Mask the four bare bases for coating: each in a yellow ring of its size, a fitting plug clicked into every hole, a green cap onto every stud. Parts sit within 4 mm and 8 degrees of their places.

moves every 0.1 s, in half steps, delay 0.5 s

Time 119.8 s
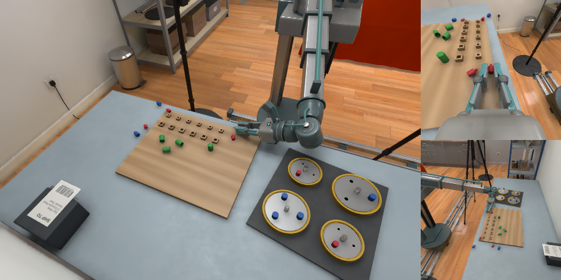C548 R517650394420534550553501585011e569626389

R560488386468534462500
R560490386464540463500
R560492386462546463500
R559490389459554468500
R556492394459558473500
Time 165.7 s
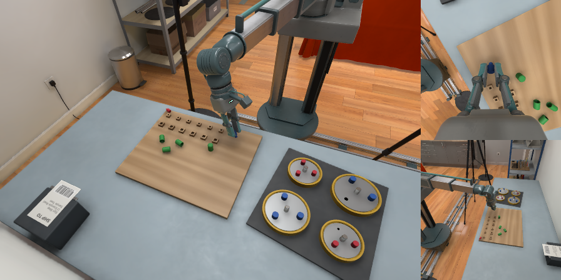C548 R512641381521595477427500432014e512588417

R602494416521490521500
R602496416521492521500
R600496416519492523500
R601496418519492523500
R601498418519492523500
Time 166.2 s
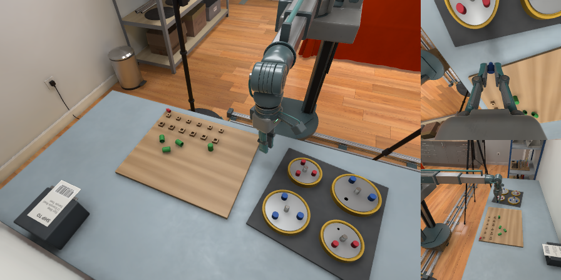C548 R535640362505600495431500428014e539584390

R601498418519492523500
R599502419519492523500
R596504422518492524500
R584510431516492520500
R569516444513494515500
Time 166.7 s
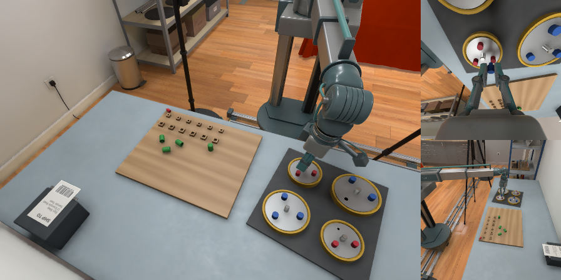C548 R558639343487599510436500423014e568583364

R544522464507496510500
R522524481
R507518494
hold
hold
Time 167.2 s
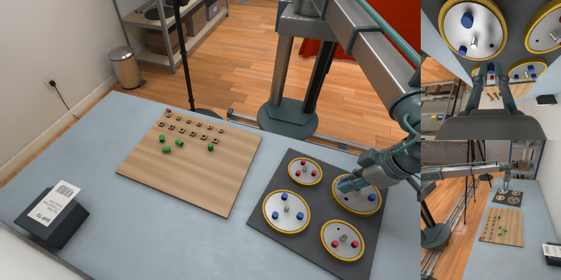C548 R579640326469592523441500419014e596587340

hold
R498508501
R496514501
R496514501
R498512501
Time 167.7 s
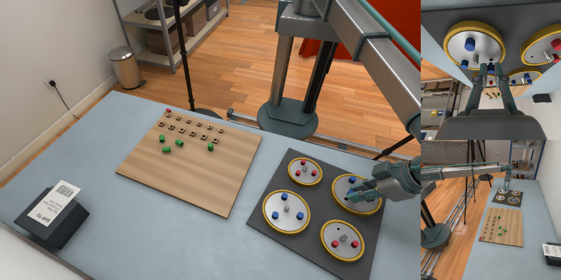C548 R583643323466591524442499419014e604592334

R500510500
R500512500
R499518498
R499528498
R499536498499500498500
R499540498499500496500
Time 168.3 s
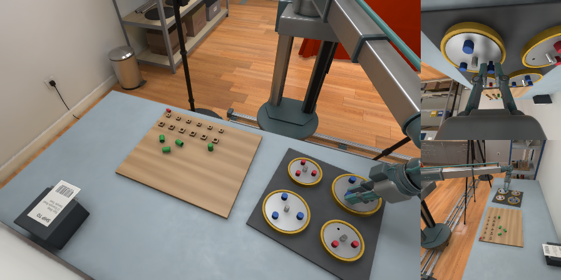C548 R582646323466591524442500419014e603594334

R499534498
hold
hold
R500518500501500498500
R498506501501500498510
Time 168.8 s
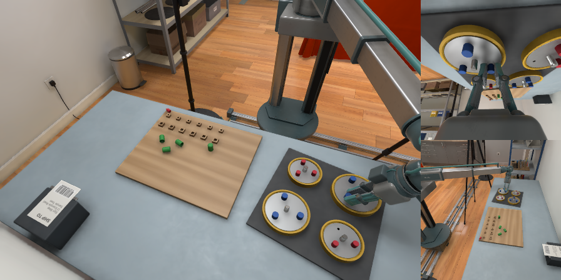C548 R582648323465591524442499419014e604596334

R498502501502500499505
hold
hold
R501500502
hold
hold
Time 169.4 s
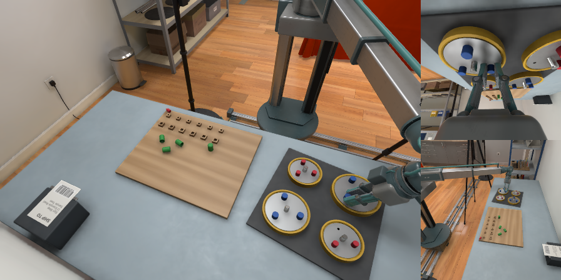C548 R582648323465590524442500419014e604596333

hold
R500486500
R496472501
R481462514
R460464533499502498500
R434474553
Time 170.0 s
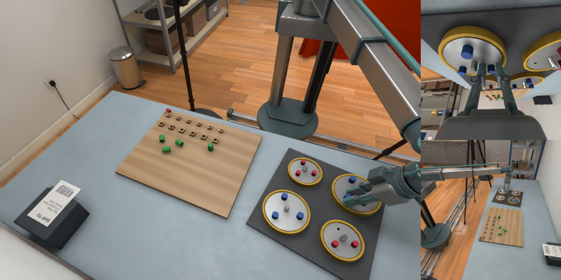C548 R582648323465590525442500419020e604596334

R414484569498504499500
R400492578498504499500
R397496581499504498500
R395498583499506498500
R395500583
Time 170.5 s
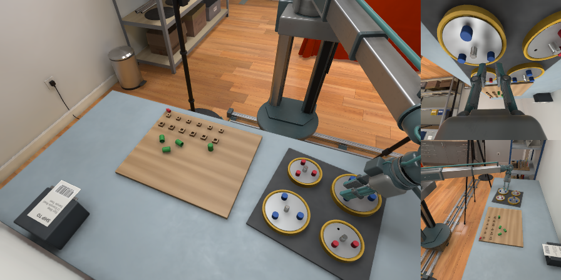C548 R578642326466591525442500419020e601591336

R395500583498504501500
R395500583500504500500
R395500583499506498500
R395500583
R397500583498504499500
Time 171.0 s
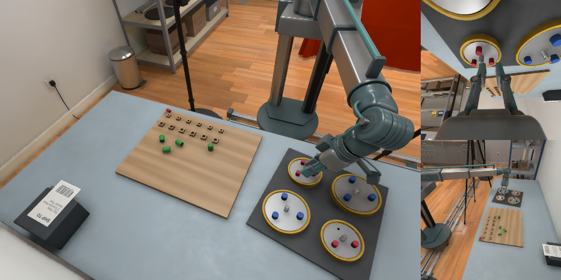C548 R556640344468591525439500421020e581589352

R397498581498504501500
R397498581500504500500
R395500583499504498500
R395500583499504498500
R395500583498506499500
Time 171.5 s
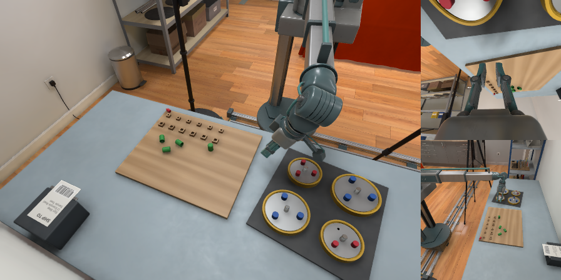C548 R532640362470592525436500423020e559588370

R395500583
R395500583500504500500
R395500583500504500500
R397500581500504500500
R397500583499504498500
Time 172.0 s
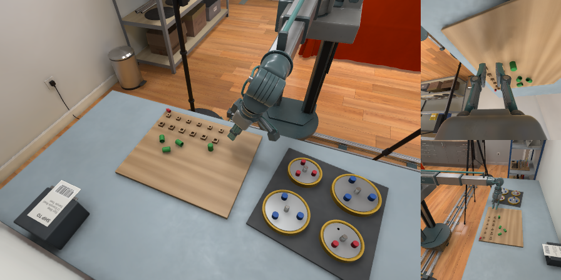C548 R508640381472593525434500425020e537588387

R397500583499504498500
R395500583498506499500
R395502581
R399504580498504501500
R404510576500504500500
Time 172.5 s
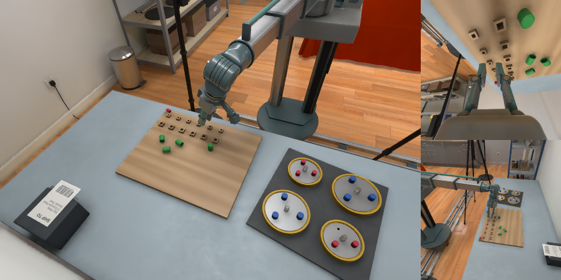C548 R485640399474593525431500427020e516588404

R415516567500504500500
R430522554
R456526536500502500500
R478528519
R492520507
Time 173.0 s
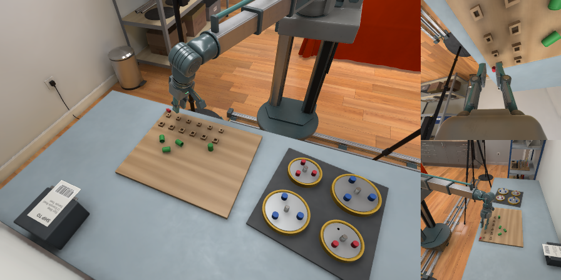C548 R461641417476594525429500430020e494588420

hold
hold
hold
R501510502
R501518502
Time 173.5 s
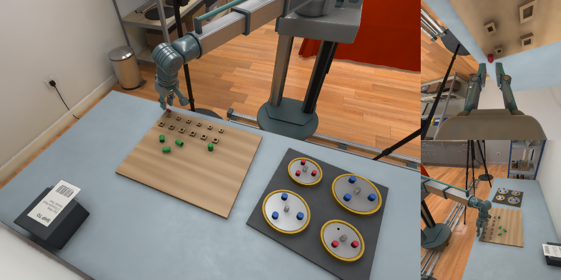C548 R450646427477594525427500431020e481592429

R501522502
R500518500
R500514500
R500510500
hold
hold
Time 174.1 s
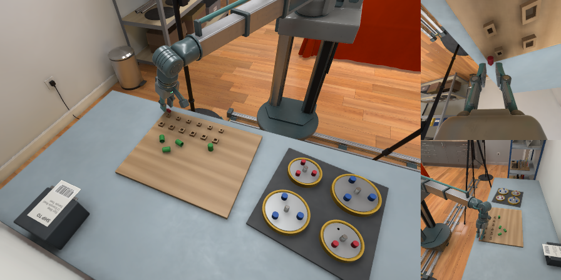C548 R450648427476594525427500431020e481594430

hold
R500500500500500500480
hold
hold
hold
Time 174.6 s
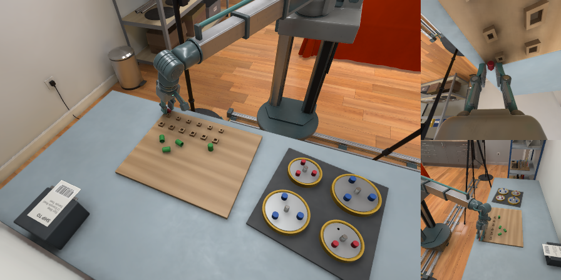C548 R450651427476594525427500431020e481597430

hold
hold
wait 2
R500494500
R499480498
R495470485
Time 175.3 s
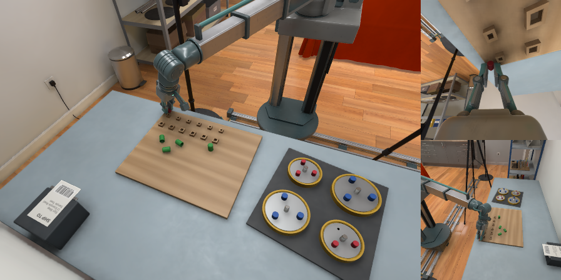C548 R450651427476594525427500431012e481597430

R486468460
R475476428
R465486402
R460496385
R459504381
R461508390
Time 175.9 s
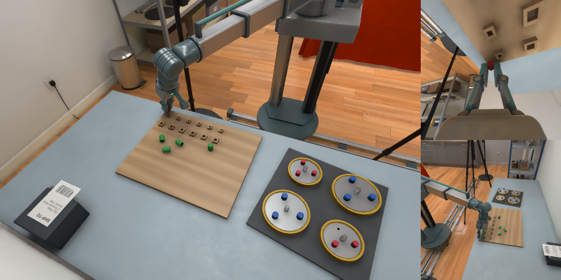C548 R449648426476594525427500431012e481594429

R469514409
R478518433
R488524460
R492522481
R496518493
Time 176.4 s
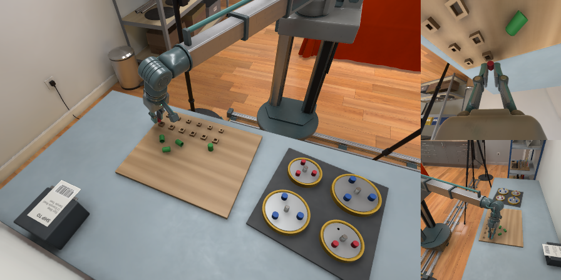C548 R442645405476594525427500431012e473592409

R499512498
R500506500
R500502500
hold
hold
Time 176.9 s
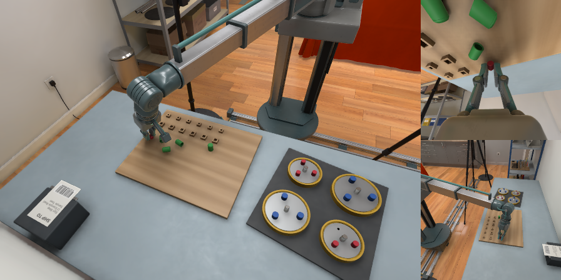C548 R437649391476594525427500431012e468596395

R500500500500500500513
hold
hold
hold
hold
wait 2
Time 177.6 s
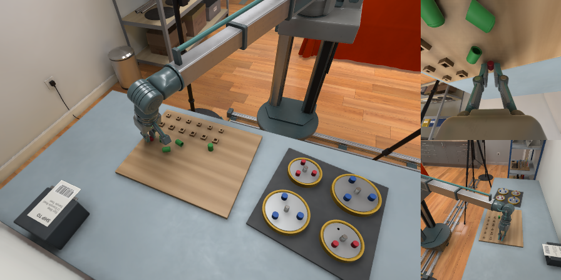C548 R437651391476594525427500431012e468597395

hold
R500490500
R500480500
R505470496506500505500
R508468491512498511491
R513484486517498516500
R514504483520498517500
R511520488515500514500
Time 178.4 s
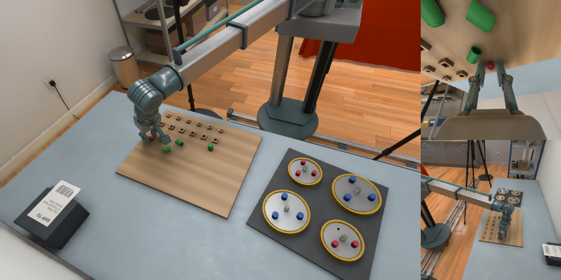C548 R437650391476594525427500431025e468597395

R507524494
R504520499503500503500
R502514499
hold
hold
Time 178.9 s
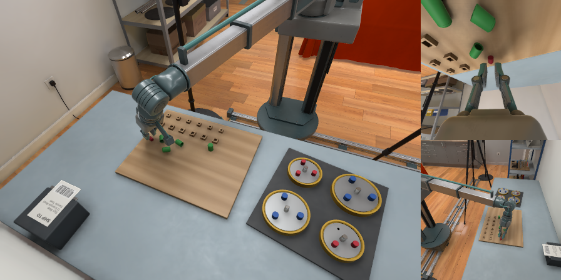C548 R439646389469589533428500431016e473595389

hold
R498504501
R498506499
R498506499
hold
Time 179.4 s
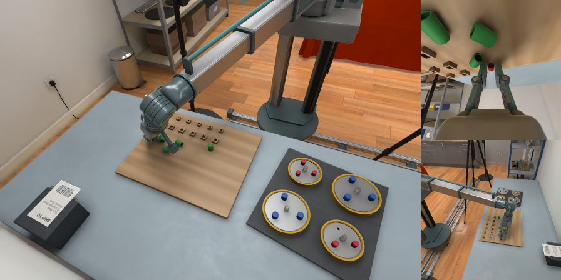C548 R440650388465587536428500431016e476600387

R500502500500500500484
hold
hold
hold
hold
hold
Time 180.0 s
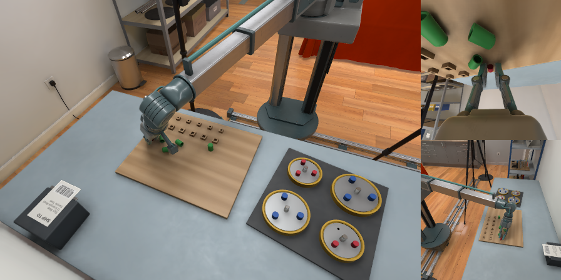C548 R440651388466587536428500431016e475600387

R500494500
R500480500
R505464496498502499500
R517450489495504497500
R540450474489508491500
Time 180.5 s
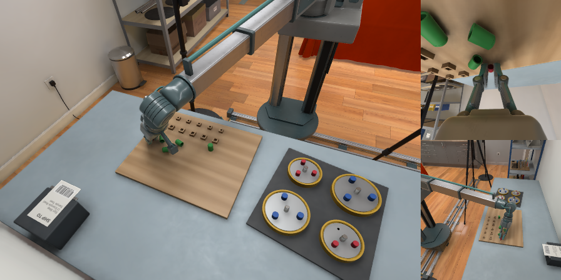C548 R440651388465587536428500431012e475601387

R569460452480514483500
R595476439475518478500
R606486429470520476500
R612490427468522476500
R612492427466522477500
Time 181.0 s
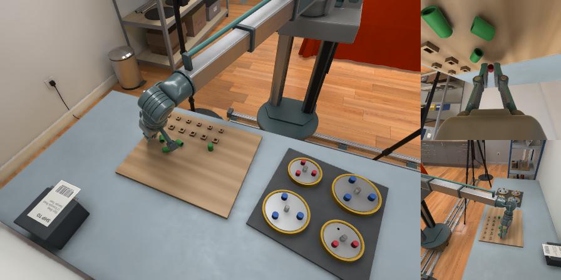C548 R441646388467587535427500431012e476595387

R612496427466522477500
R612498427464522477500
R614498427465522479500
R613496429463522482500
R613496429463522482500
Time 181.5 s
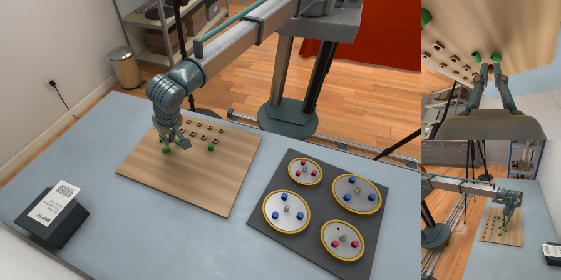C548 R461639374484596521419499442012e485585382

R613498429462522484500
R613498429462522484500
R613498429461522487500
R611498432461522489500
R613500431462520490500
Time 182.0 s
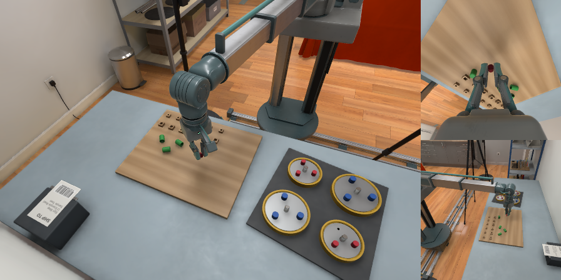C548 R486639358502600496410500457012e499583381

R611500432462520490500
R613500431460520491500
R611498432460522493500
R611498432461522495500
R611500432462522497500
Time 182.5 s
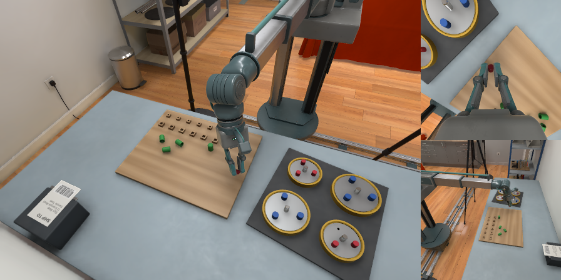C548 R511638342509594466404500473012e518586383

R611502432462520497500
R609502432462520499500
R606504435463520501500
R597508440465518502500
R581514451470514503500
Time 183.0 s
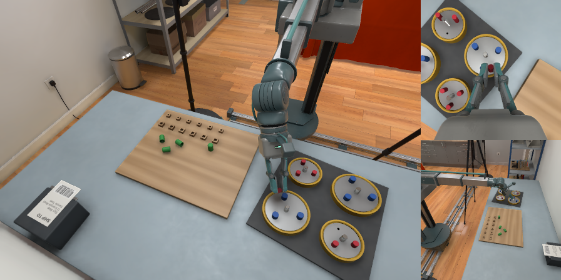C548 R536638327507579439401500489012e543593385

R558520464480510502500
R534526480487506500500
R514524492
hold
hold
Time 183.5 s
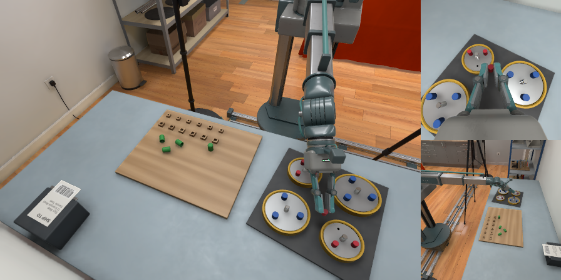C548 R561639312496558419400500505012e570604382

R500500500
hold
hold
R498508501
R496514501
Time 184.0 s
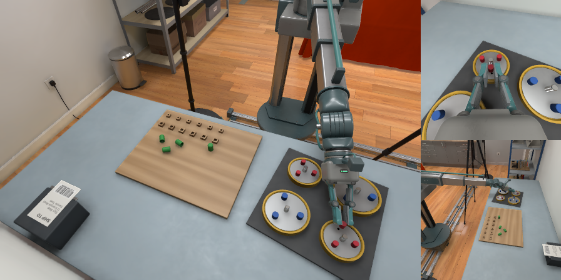C548 R568643307492550414400500510012e579612381

R496516499
R498512499
R500510500
R500512500
R500518500502500501500
R499526498504500501500
R499536496506500500500
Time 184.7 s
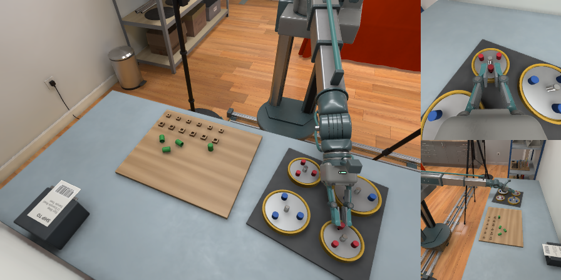C548 R568645307492550414400500510012e578614381

R499542496508500500500
R499540496
R499532496
hold
hold
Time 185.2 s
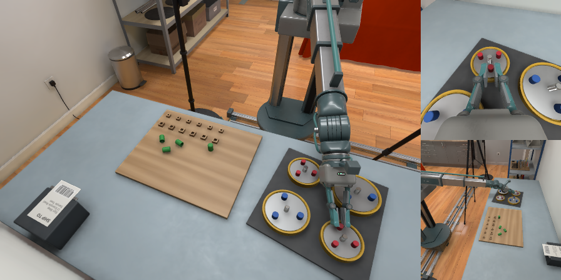C548 R568647307491549413400500510012e578616381

R499516496506500498500
R498504499502500499510
R498502499502500499505
hold
hold
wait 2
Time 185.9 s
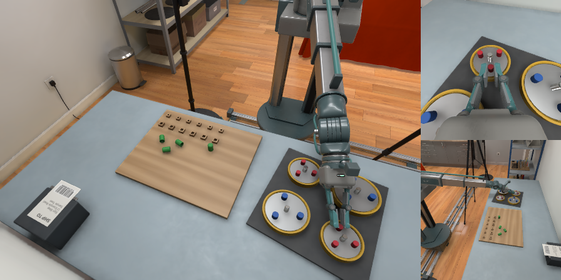C548 R568648307491549413400500510012e578617380

hold
hold
R500488500
R498472501
R490456507
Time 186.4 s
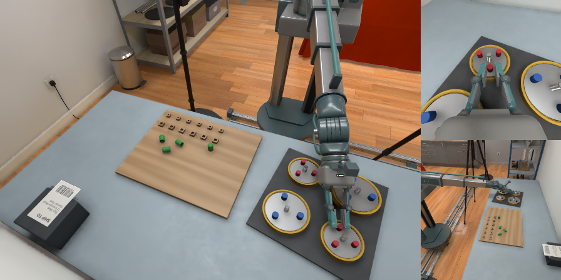C548 R568648307491550414400500510017e578617381

R476450518500498500510
R449460538500496500500
R423474556500494500500
R402488571500494500500
R397496574500494500500
R397500574500494500500
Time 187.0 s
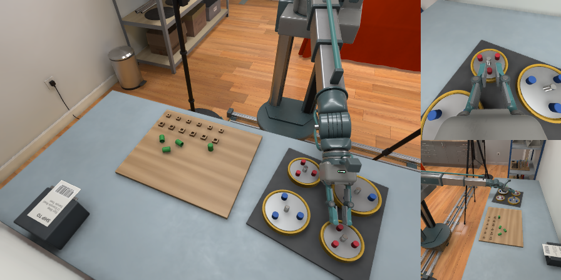C548 R567643308491550414400500510017e578613381

R397502574500494500500
R397502574500492500500
R397502574
R397502574500494500500
R397504574500494500500
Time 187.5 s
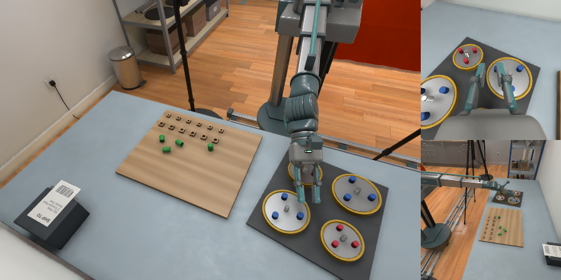C548 R548638321495550414400500506027e562608392

R395504575500492500500
R395504575500494500500
R395502575500494500500
R396502572500494500500
R396502572500494500500
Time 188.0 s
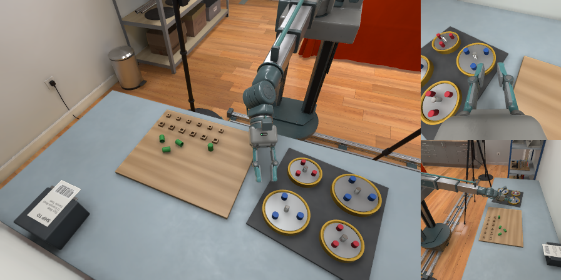C548 R525639338500550413400500500027e540608408

R396502572500494500500
R397502574500494500500
R397502574500492500500
R397502574
R395502575500494500500
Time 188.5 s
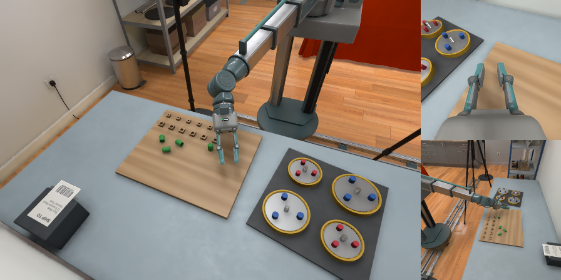C548 R502639355504550413400500495027e517609422

R397504574500494500500
R397504574500492500500
R398506572
R402508571502494501500
R414512561501494502500
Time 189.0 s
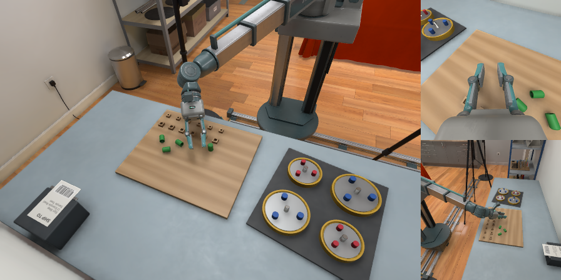C548 R478640371509550414400500490027e494609436

R431516550
R453520533500496500500
R474522518
R490516507
hold
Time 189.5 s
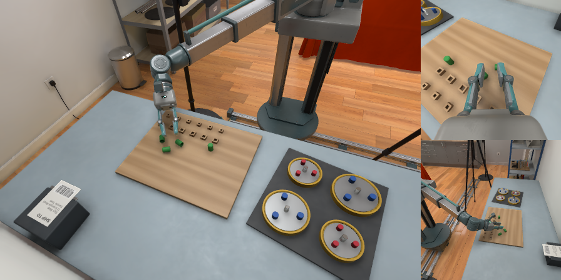C548 R455641388513550414401500485027e471610450

hold
hold
R500512500
R499522498
R499528498
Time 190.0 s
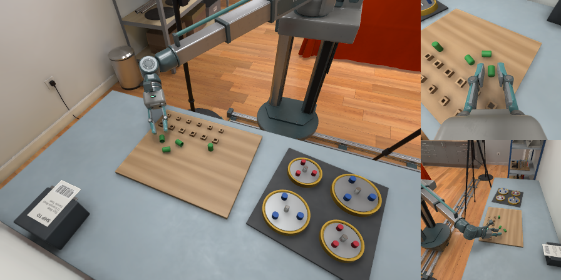C548 R447645393515550415402500483027e460614455

R499526498
R500520500
R500514500
hold
hold
hold
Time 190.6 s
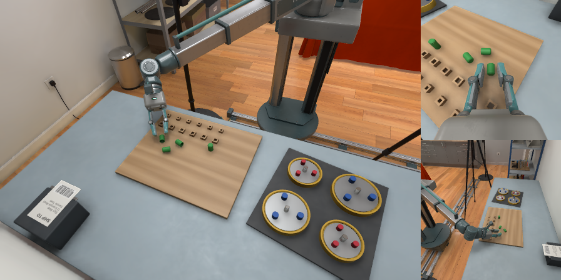C548 R447648393515550415401499483027e460616455

R500500500500500500473
hold
hold
hold
hold
hold
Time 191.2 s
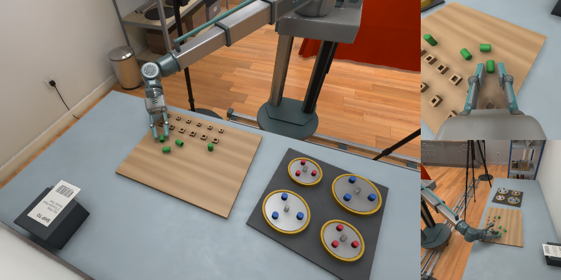C548 R447651393515550415401500483027e460619455

R500492500
R500480500
R510470493506498500500
R529466477515492502500
R552468456524484505500
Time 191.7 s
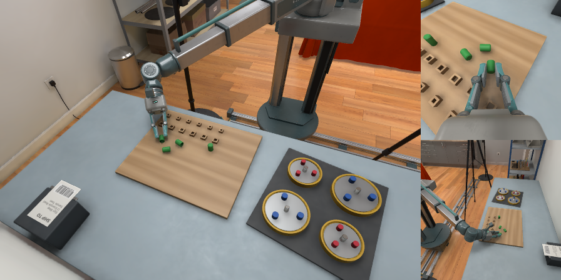C548 R447651393515550415401500483017e460619455

R571472437534478509500
R583476428541474511500
R590480423544474514500
R591482421544472516500
R593484420542472517500
